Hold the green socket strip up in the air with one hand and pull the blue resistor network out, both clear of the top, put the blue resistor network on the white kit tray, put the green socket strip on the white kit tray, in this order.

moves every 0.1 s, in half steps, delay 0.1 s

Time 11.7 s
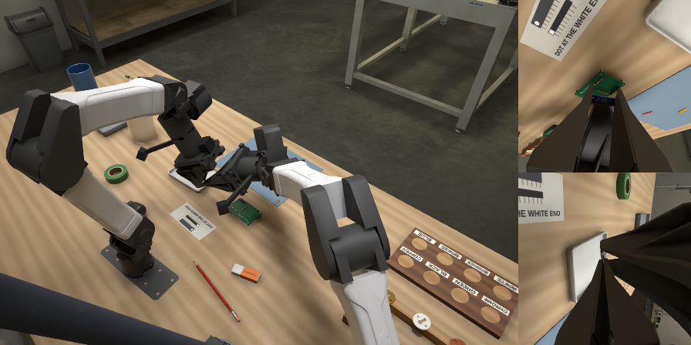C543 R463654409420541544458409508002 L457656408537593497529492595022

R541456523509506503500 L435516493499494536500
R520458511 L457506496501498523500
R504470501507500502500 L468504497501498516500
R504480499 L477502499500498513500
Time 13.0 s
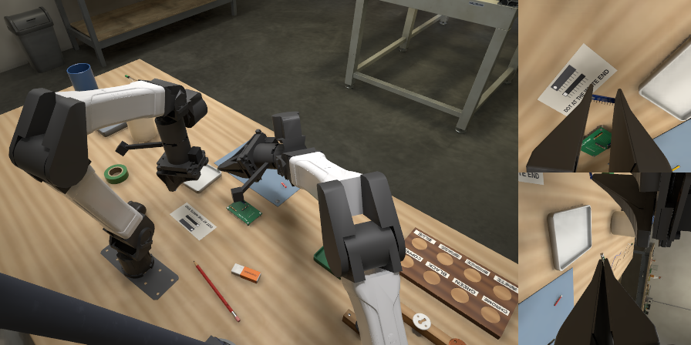C543 R472647414421537550460408505002 L442659408510599499524499597022

R554482500502510499500 L524488564501474498500
R563480500501512502500 L526496578503470495500
R566480496501512502500 L527510582501468496500
R564478497502512499500 L527518580501468496500
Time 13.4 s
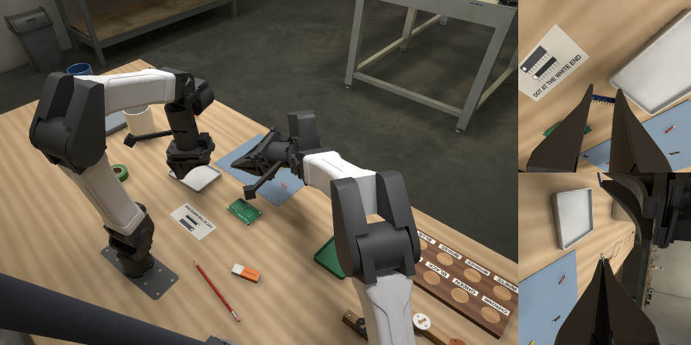C543 R482644414425537555461408508002 L447658420513599502507497600022

R555480494502510499500 L522524564499474498500
R542484493500508500500 L515524548499480498500
R525490494 L508518527
L504508511
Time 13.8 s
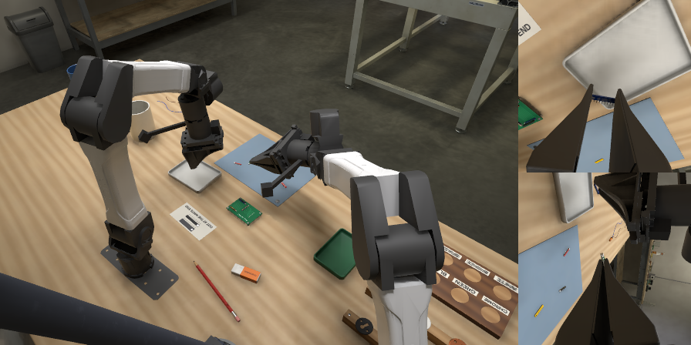C543 R492642413429537560461408510002 L451662432514599504491498600022

hold
hold
L504526501
L508550500499498498500
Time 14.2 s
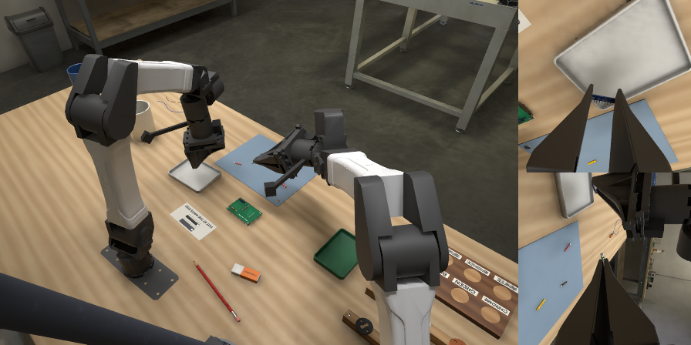C543 R492642413429537560461408510002 L451664433514599504490497599022

L506562498
L506554498
L504538499
L501524498
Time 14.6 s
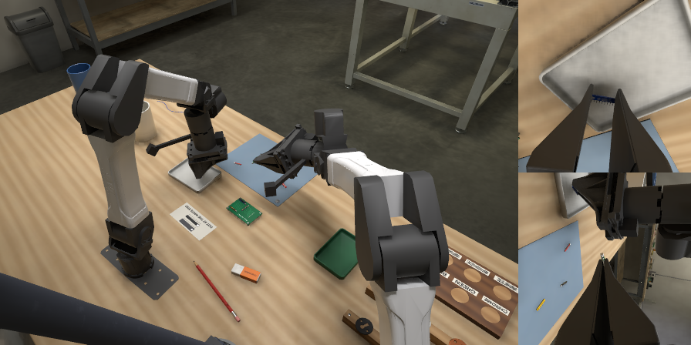C543 R493642413429537560461408510002 L452674433514599504489497599022

L501516496
L503512495
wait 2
L501508496
R498496499 L501506496498500501511
R480504498500496500500 L501506496
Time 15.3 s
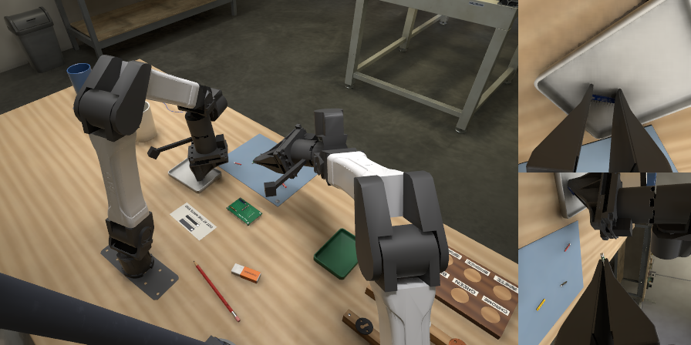C543 R492642413429537560461408510002 L452675433514599504489497599022

R464512499498492501500
R441522497498488499500 L501504496
R427530493496486499500 L501500496
R419536487495486497500 L499484496
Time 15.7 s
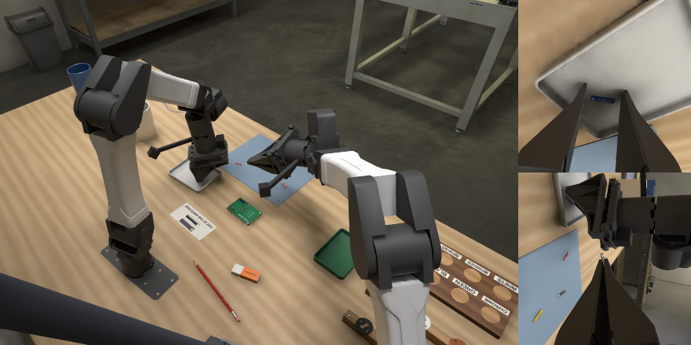C543 R485644413426537556460409508002 L452674433514599504489497599033

R420538485493486498500 L499462496499502498500
R422538484495486497500 L503436495501504496500
R426536485495488497500 L500420487502510493512
R439532485496490499500 L496408472500518487500
